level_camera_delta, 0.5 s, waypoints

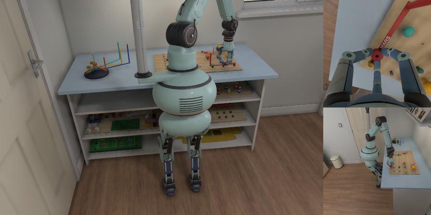R 396 699 1608, 0 100 0, -8 0 100, 23, tips 0 -19 146, 16 10 147, -18 11 146. Base. Camera 1536, -3 54 84, 100 5 0

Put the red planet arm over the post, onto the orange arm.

R403464504500488500485t500512495i484490491m515490491
